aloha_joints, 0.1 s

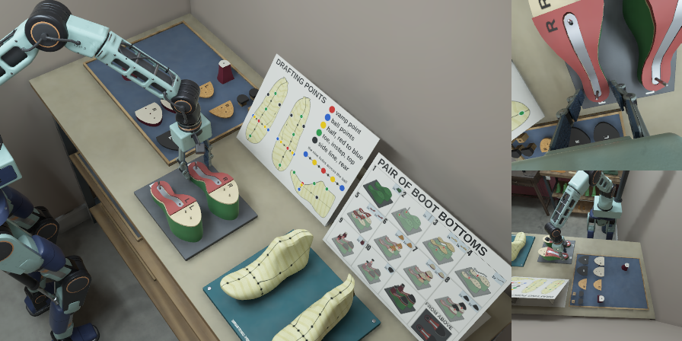R joints 26 49 -13 82 16 49 -135, 521 -324 60, 4 1 -100, -100 0 -4, 63. Torso joints 412. Base. Camera 8 -1260 1323, 39 50 -77, 79 -61 1
[0.450, 0.855, -0.232, 1.433, 0.276, 0.858, -2.352, 0.45, 0.412, 0.000, 0.000, 0.000]

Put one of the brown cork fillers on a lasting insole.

[0.447, 0.849, -0.234, 1.433, 0.275, 0.864, -2.345, 0.45, 0.412, 0.000, 0.000, 0.000]
